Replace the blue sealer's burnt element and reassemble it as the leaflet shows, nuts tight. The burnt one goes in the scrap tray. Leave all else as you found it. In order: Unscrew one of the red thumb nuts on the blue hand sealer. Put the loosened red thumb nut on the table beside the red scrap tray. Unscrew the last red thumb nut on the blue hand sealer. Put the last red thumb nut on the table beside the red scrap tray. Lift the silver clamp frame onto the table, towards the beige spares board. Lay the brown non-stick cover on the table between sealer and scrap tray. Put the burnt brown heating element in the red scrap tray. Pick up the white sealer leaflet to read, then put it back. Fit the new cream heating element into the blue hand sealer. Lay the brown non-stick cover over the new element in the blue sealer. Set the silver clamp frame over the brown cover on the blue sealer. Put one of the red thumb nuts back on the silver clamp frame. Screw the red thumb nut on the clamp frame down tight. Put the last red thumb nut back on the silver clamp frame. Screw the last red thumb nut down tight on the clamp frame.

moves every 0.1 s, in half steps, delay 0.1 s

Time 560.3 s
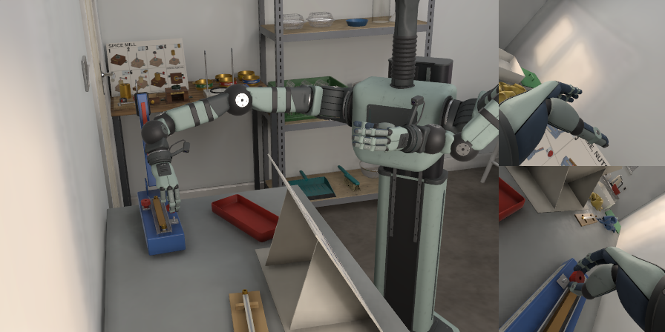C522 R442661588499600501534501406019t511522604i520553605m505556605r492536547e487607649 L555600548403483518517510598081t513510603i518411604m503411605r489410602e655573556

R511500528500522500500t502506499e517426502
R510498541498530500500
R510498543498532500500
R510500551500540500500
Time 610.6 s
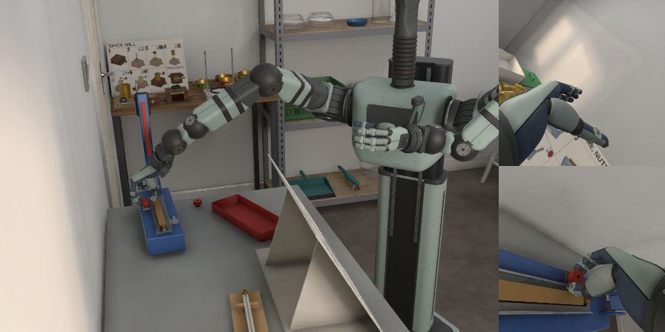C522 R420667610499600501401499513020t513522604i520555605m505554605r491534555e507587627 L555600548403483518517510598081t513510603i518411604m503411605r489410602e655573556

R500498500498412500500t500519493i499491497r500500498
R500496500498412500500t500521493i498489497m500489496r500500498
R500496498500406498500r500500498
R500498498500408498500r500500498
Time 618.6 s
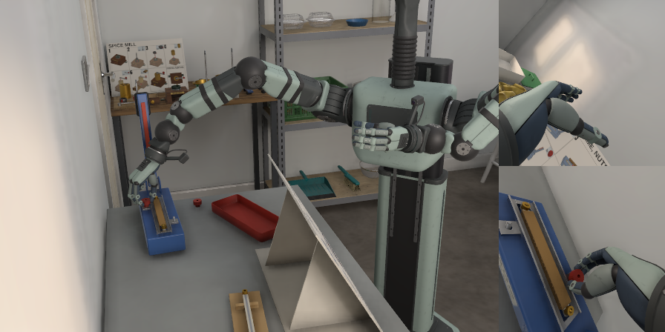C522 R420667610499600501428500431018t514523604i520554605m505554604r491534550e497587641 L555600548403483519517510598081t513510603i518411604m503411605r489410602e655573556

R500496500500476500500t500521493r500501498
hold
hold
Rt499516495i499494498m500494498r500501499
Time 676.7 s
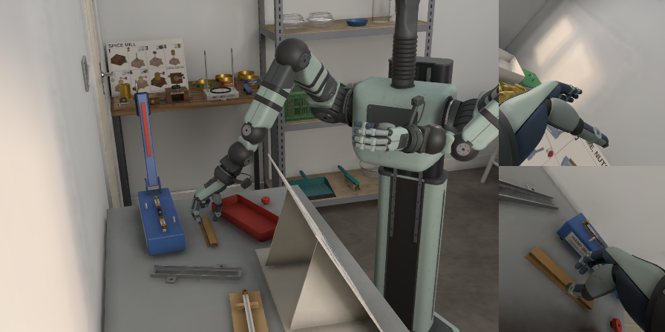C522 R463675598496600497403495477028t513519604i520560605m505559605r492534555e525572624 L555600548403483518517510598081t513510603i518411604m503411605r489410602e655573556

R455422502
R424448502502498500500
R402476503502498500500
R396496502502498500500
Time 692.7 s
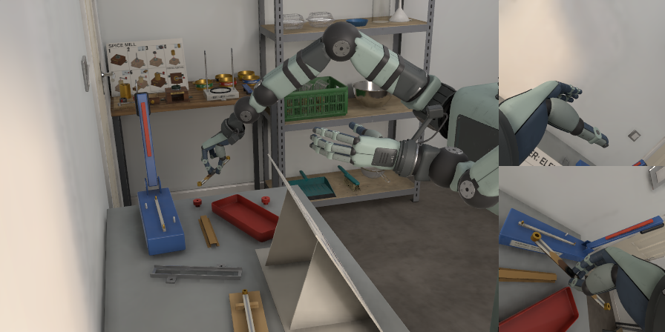C522 R468645608497600501408497539008t513528604i520548606m506549605r492536547e552558586 L534581492436483575574510566081t513510603i518411604m503411605r489410602e618554436

R543552508500446500500
R552566512498434500500t501511497
R552566512498434500500
R554566512498434500500
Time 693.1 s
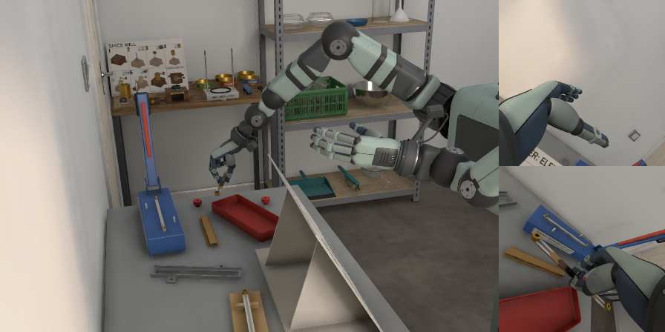C522 R475653610498600501400498509008t513528604i520548606m506549605r492536547e551559594 L535581492436483575574510566081t513510603i518411604m503411605r489410602e618554436

R554564510500432500500
R554560510500432500500
R554554510498436500500
R537534508498460500500
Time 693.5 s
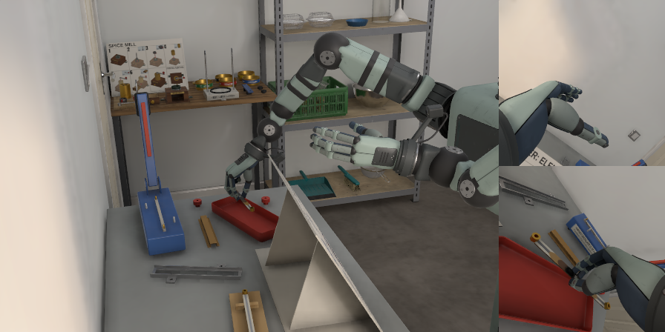C522 R486668612498600500408498461008t513528605i520548606m506549605r492536547e548568607 L534581492436483575574510566081t513510603i518411604m503411605r489410602e618554436

hold
hold
R503496495500500500500
R503500497
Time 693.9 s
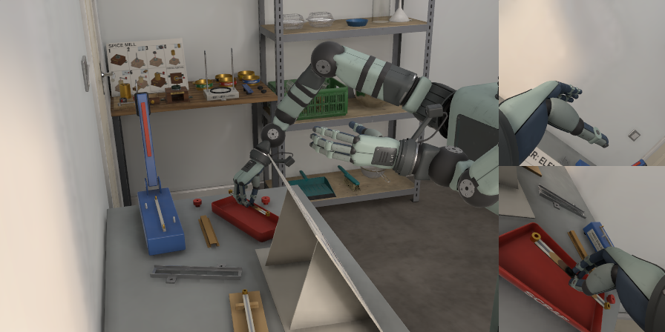C522 R490672613498600498417498445008t513528605i520548606m506549605r492536547e548573611 L534581492436483575574510566081t513510603i518411604m503411605r489410602e618554436

R501512498500498498500
R500524498498496499500
R500532500
R502536501
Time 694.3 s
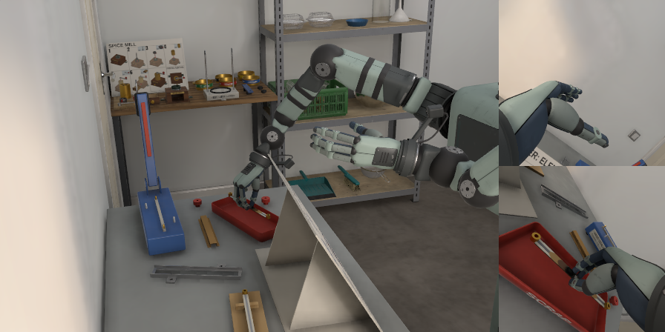C522 R490675612499600498418498443008t513528605i520548606m506549605r492536547e547576612 L534581492436483575574510566081t513510603i518411604m503411605r489410602e618554436

R502532500
R502524500
R502514500
R504508499
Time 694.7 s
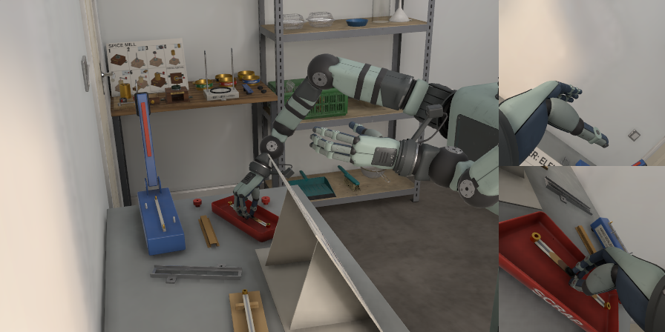C522 R490682613499600497418498443008t513528605i520548606m506549605r492536547e545582613 L534581492436483575574510566081t513510603i518411604m503411605r489410602e618554436

R501502498
hold
hold
R504498499
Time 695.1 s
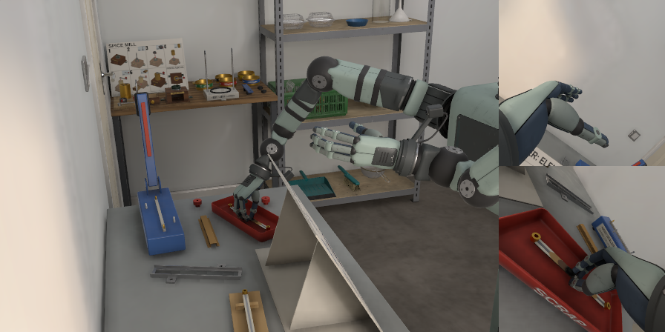C522 R490683613499600497418498443008t513528605i520548606m506549605r492536547e545583613 L534581492436483575574510566081t513510603i518411604m503411605r489410602e618554436

hold
Le506522480
Le513542460
Le516554453
Le514556457
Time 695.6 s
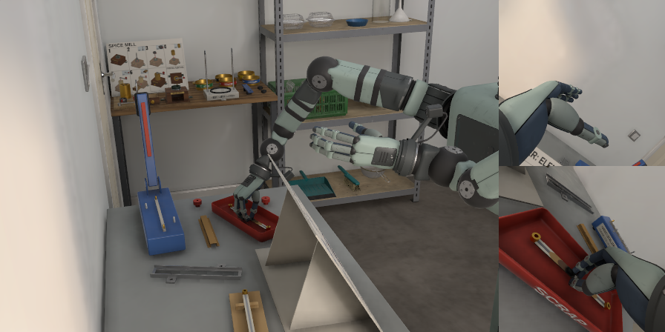C522 R490683613499600497418498443008t513528605i520548606m506549605r492536547e545583613 L534581492436483574574509566081t513510603i518411604m503411605r489410602e619558431

Le512556462
Le511554467
Le508554471
Le507554476
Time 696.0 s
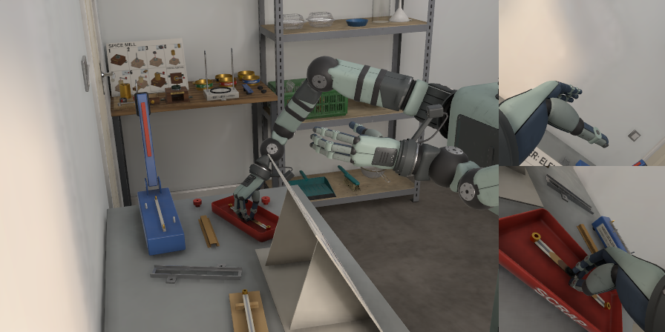C522 R490683613499600497418498443008t513528605i520548606m506549605r492536547e545583613 L534581492435483574574510566081t513510603i518411604m503411605r489410602e622570423

Le506552480
Rt501509498i499495499 L502498500t500499500i500501500m500501500r500501500e503548485
Rt500504499i500498499m500499499 L495498515488506501500t500496501i500504501m500504500r500505500e495512497
Rt500499500i500500499m500501500 L486500534473512500500t500493501i500507501m500508500r500508500
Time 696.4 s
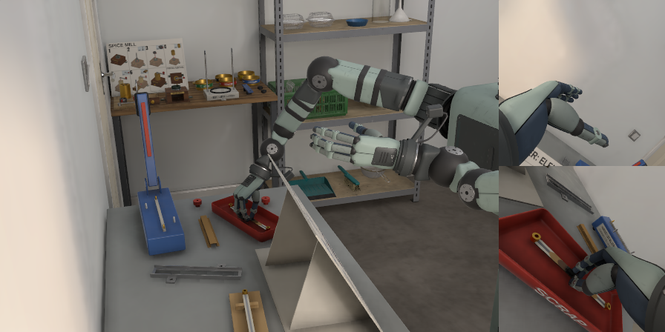C522 R490683613499600497418498443008t513528605i520548607m506549605r492536547e545583613 L534581492436483575574510566081t513509604i518412605m503411605r489411602e623581419

R502490500i500501500 L477502549463516499500t500491501i500509501m500510500r500510500
R502478501m500501500 L473504552459516500500t500489500i500510500m500511500r500510500
R502460500t500499500i500501500m500501500 L473506550456516498500t500489500i500510500m500511500r500510500
R501444498t500498500i499502500m500502500 L472510548454516499500t500493500i500502500m500503500r500505500
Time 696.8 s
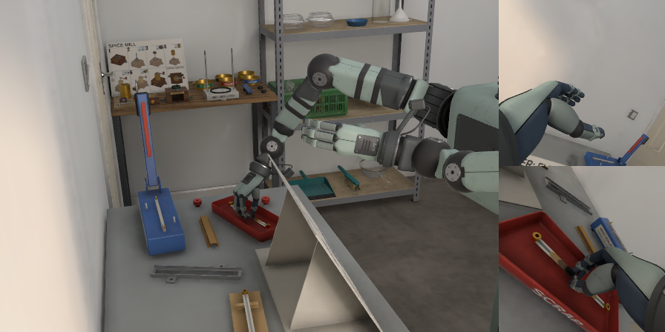C522 R490681613499600497418498443011t512526605i521550607m506550605r492536547e545581613 L529583503445505583581526552062t513498605i518424606m503424605r490423602e619574422

R488430503493510514500t500494500i499506500m500505500r500499502 L472514546452516497500t501478498i500512499m500508499r500505500
R472424511484522528500t500495500i500508500m500506500r500499504 L469518544450516496500t500498500i500502500m500502500r500502500
R464420515480528538500t500498500i500505499r500499504 L465520543447514492500t500501500i500503500m500504500r500504500
R466416514481530542500r500499505 L462524540444512491500r500502500
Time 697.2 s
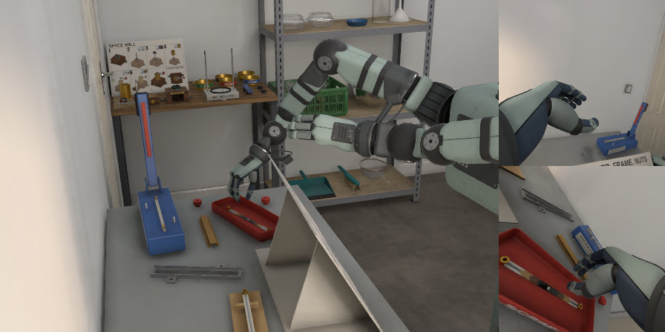C522 R485666614485598491414483452022t512521605i520556606m506556605r492535550e549572615 L523587512455536582587539530043t513486604i518431605m503430605r490429602e614564430

R468416512482530543500r500499504 L458526531442510489500m500501500
R471418509486528543500r500499503 L458530522441510487500
R481444507490520529500r500500502 L458530514440506483500
R494474501 L459532510440500480500
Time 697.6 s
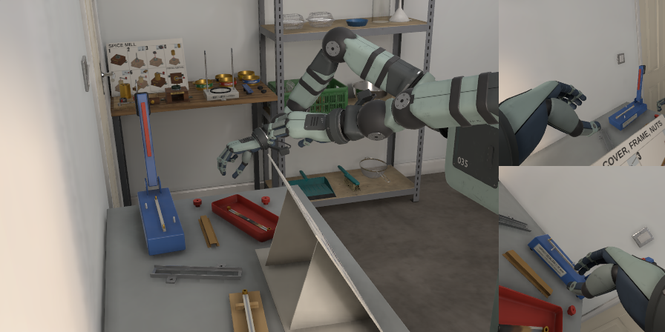C522 R477649616454588486416452474022t512522605i520557605m506557605r492534555e556566621 L514595519466570563592540505046t513490605i518431606m503431605r490430602e607553444

R500494500 L465532506441494475500
L472534503444488470500
L490532502451482467500
L508536506456476461500e471498618
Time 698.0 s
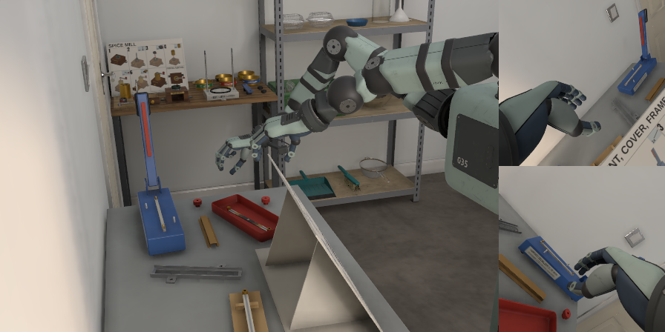C522 R477647617452587486417450476022t512522605i520557605m506557605r492534555e557565622 L507603519480595526598521497046t513490605i518431606m503431605r490430602e601544467

L534538514467470457500e473512609
L553540524477466456500e479518602
L546528520486474468500
hold
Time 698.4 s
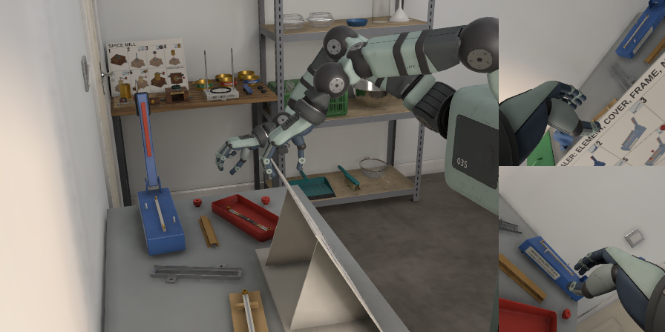C522 R477647617452587486417450476022t512522605i520557605m506557605r492534555e557565622 L515611522507600503598492516046t513490605i518431606m503431605r490430602e597545489

hold
hold
L503500497
hold
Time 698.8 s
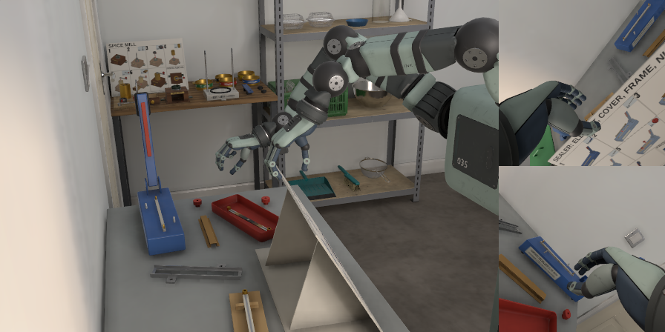C522 R477647616452587487417450475022t512522605i520557605m506557605r492534555e557565621 L516612522510599502598490518046t513490605i518431606m503431605r490430602e597546493

L505506503
L509526504502502500500
L513544501504502499500
L510550498
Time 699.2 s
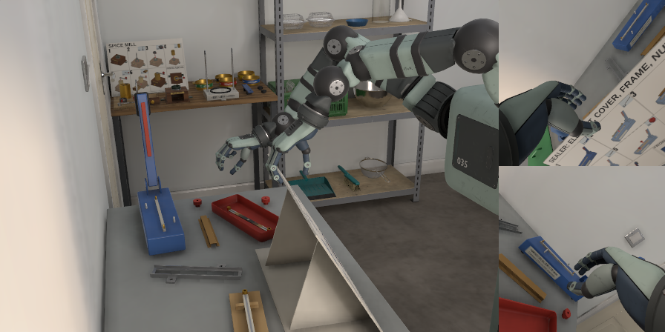C522 R477647617452587486417450476022t512522605i520557605m506557605r492534555e557565621 L517616523511599502598489517046t513490605i518431606m503431605r490430602e596546493

L506546499
L504538499
L504528499
L504520499
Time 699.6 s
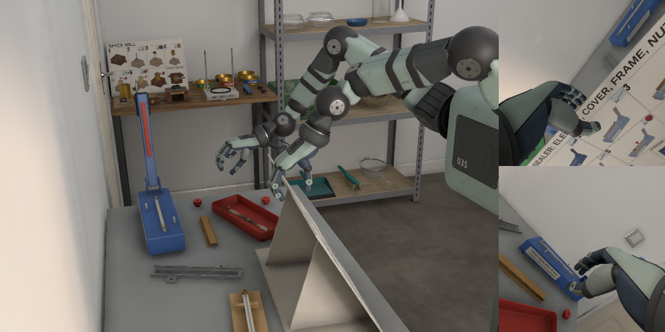C522 R477647617452587486417450476022t512522605i520557605m506557605r492534555e557565621 L517625523511599503598489517046t513490605i518431606m503431605r490430602e593549491

L502512500
hold
L503500497
hold
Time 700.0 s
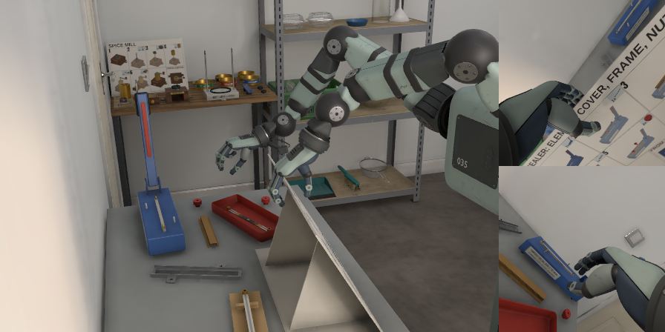C522 R477647617452587486417450476022t512522605i520557605m506557605r492534555e557565621 L517627523511599503598489517046t513490605i518431606m503431605r490430602e592550491

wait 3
L506498499
hold
hold
L503498497
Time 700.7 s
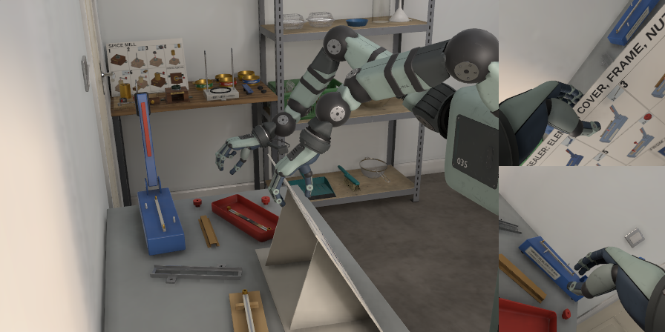C522 R477647617452587486417450476022t512522605i520557605m506557605r492534555e557565621 L518627523511599503598489517046t513490605i518431606m503431605r490430602e592549490

hold
Lt500499500i500501500m500501500r500501500
Lt500496500i500504500m500504500r500505500
Lt500495500i500505500m500505500
Li500505500m500505500r500505500
Lt500496500i500506500m500505500r500505500
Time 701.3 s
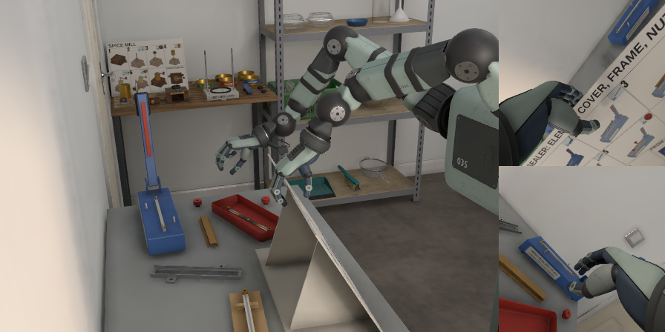C522 R477647617452587486417450476022t512522605i520557605m506557605r492534555e557565621 L518627523511599503598489517038t513486605i518435606m503435605r490435602e592549490

Lt500496500i500506500m500505500r500505500
Lt500496500i500506500m500505500r500505500
Lt500496500i500506500m500505500r500505500
Lt499495500i500506500m500505500r500505500
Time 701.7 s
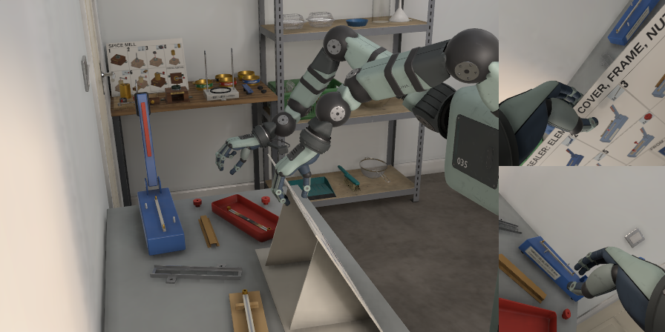C522 R477647617452587486417450476022t512522605i520557605m506557605r492534555e557565621 L518627523511599503598489517027t513482605i518443606m504441605r490441602e592549490

Lt499495500i500506500m500505500r500505500
Lt500495500i500506500m500505500r500505500
Lt500495500i500506500m500505500r500505500
Lt500495500i500507500m500505500r500505500
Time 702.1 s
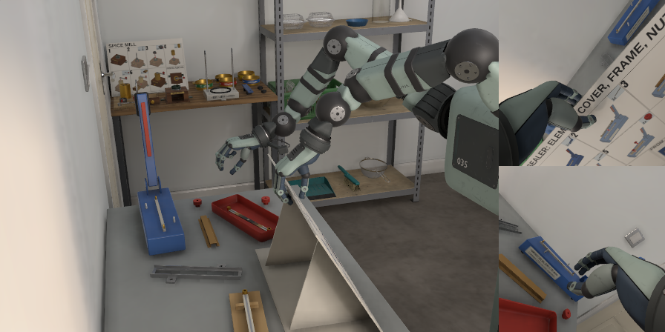C522 R477647617452587486417450476022t512522605i520557605m506557605r492534555e557565621 L518627523511599503598489517015t513476605i518450606m504448605r490447602e592549490

Lt500495500i500507500m500505500r500505500
Lt500495500i500504499m500505500r500505500
Lt500494500i500501499m500505500r500505500
Lt500499500m500505500r500505500
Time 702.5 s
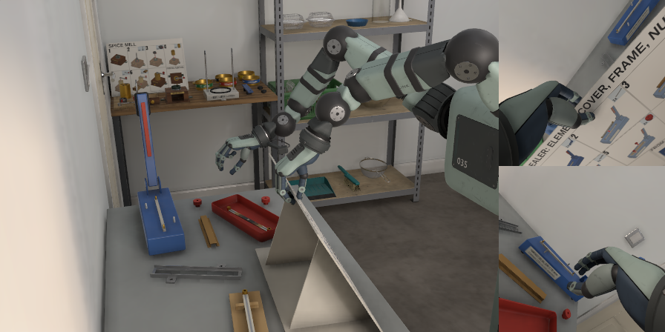C522 R477647617452587486417450476022t512522605i520557605m506557605r492534555e557565621 L518627523511599503598489517004t513471605i518456606m504454605r490453602e592549490

Lt501491497i499507498m500501499r500507500
Lt502481492i499514495m500503497r500504498
Lt503472486i498518492m500506496r501506497
Lm500505497r501506497
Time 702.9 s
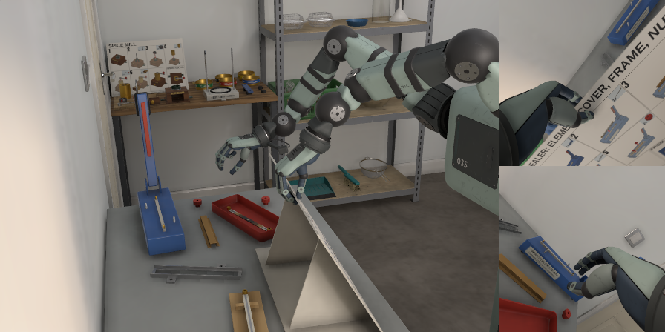C522 R477647617452587486417450476022t512522605i520557605m506557605r492534555e557565621 L518627523511599503598489517000t513469605i519458605m503457604r489457603e592549490

Lr501505498
hold
Lr501506497
hold
L504498499
L510494500
L521490501500500500500
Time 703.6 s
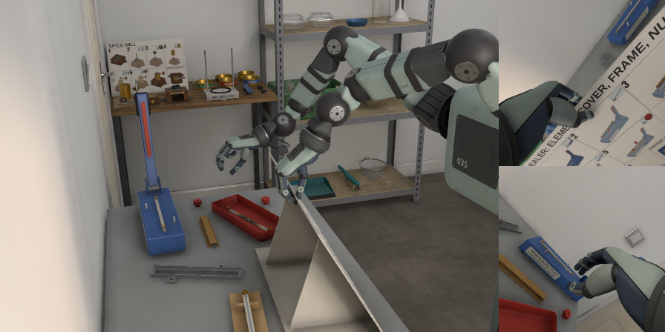C522 R477647617452587486417450476022t512522605i520557605m506557605r492534555e557565621 L518627523512599503598488517000t513469604i519458605m503457604r488457603e592550490

L536482504
L549478507
L560474508
L564474511t503474487m501503498r502507497
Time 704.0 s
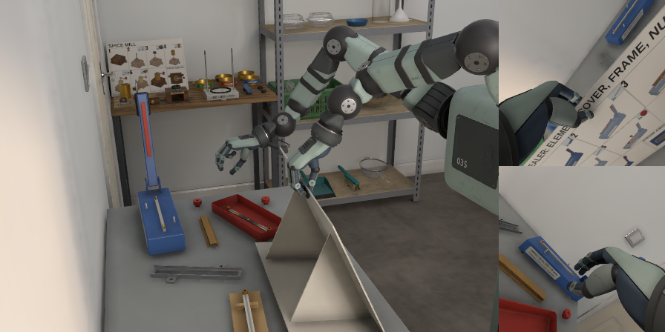C522 R477647617452587486417450476022t512522605i520557605m506557605r492534555e557565621 L525623524512599503598488517000t513468604i519458605m503457604r488457603e596546489

L560478510
L551480508
L533474502
L517460494
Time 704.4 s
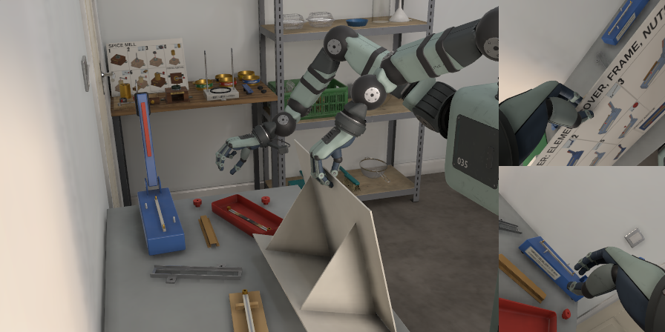C522 R477647617452587486417450476022t512522605i520557605m506557605r492534555e557565621 L537619526512599503598488517000t513468604i519458605m504458603r489459602e603540486

L509442486
L508426482
L509418479i497517491m500502500
L508416475
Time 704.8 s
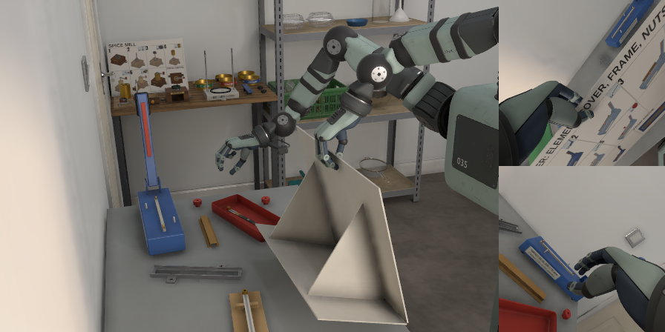C522 R477647617452587486417450476022t512522605i520557605m506557605r492534555e557565621 L538607523512599503598488517000t513468604i519458605m504458603r489460602e609536484

L508422463500498500500
L508430449
L509444434500498500500e524490470
L510456423500496500500e520494464
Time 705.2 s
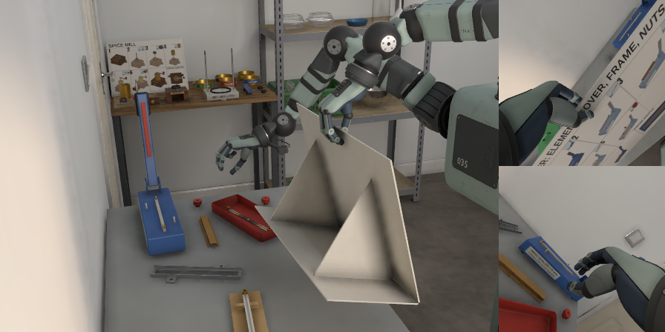C522 R477647617452587486417450476022t512522605i520557605m506557605r492534555e557565621 L539592515512599504598488518000t513468604i518458605m504458604r489460602e617532482

L511470417
L511482415498496500500
L510488413498494500500
L508490414500494500500
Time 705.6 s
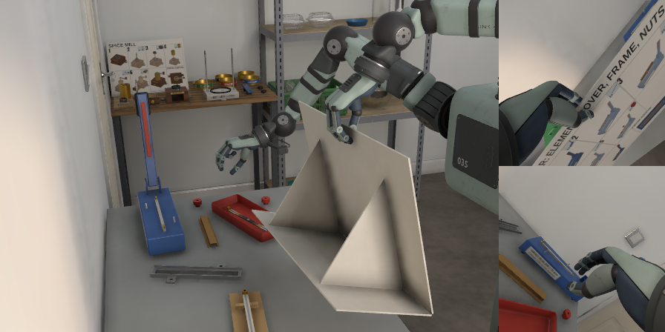C522 R477647617452587486417450475022t512522605i520557605m506557605r492534555e557565622 L540587497511599503597488521000t513468604i518458605m504458604r489460602e622531473

L508492414500496500500
L510494413500496500500
L510494413500494500500
L508492414500494500500
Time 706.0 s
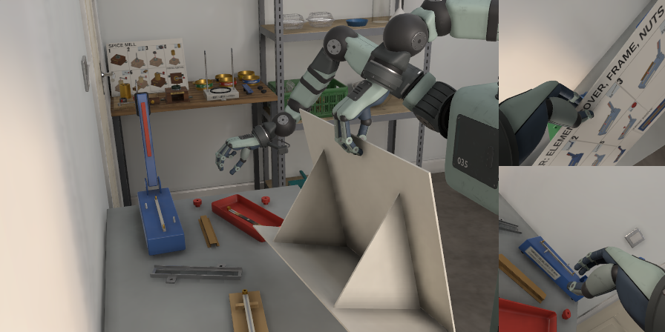C522 R477647617452587486417450476022t512522605i520557605m506557605r492534555e557565622 L541586479512599504596488524000t513468604i518458605m504458604r489460602e627532464

L508492414
L510492413498496500500
L510492413498494500500
L510492413500494500500
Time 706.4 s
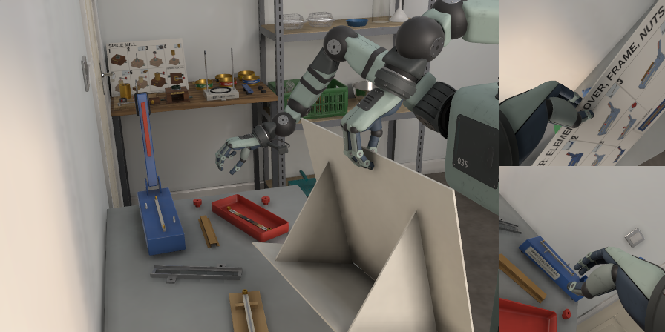C522 R477647617452587486417450476022t512522605i520557605m506557605r492534555e557565622 L542584461511599504595488528000t513468604i518458605m504458604r489460602e630534458

L510494413500496500500
L508494414500496500500t502474487m500501500
L508494414500494500500e491514478
L508492414500494500500
